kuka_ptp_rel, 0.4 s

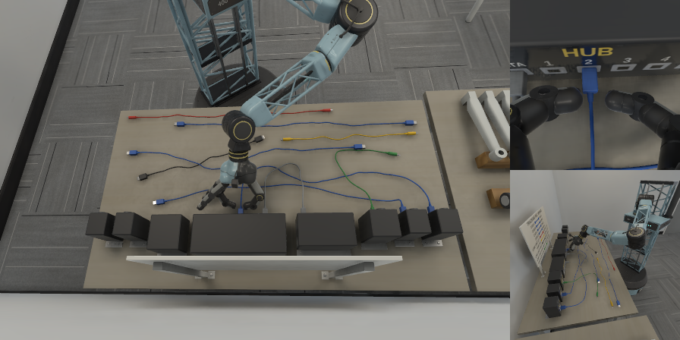R joints -31 104 -75 113 147 57 28, 717 -353 43, 54 -41 -74, -61 -79 0, 22, tips 0 -25 158, 30 123 159, 0 21 160, -30 122 159. Torso joints 568. Base. Camera 992 -383 976, -36 14 -92, 53 85 -7

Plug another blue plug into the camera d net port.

PTP_REL {A1 -3.30, A2 -3.73, A3 -0.17, A4 8.32, A5 -4.60, A6 -1.65, A7 4.25}
GRIP(20.1)
SET_thumb({thumb_x 0.0, thumb_y 1.1, thumb_z -0.4})
SET_ring({ring_x 0.0, ring_y 1.0, ring_z -1.2})
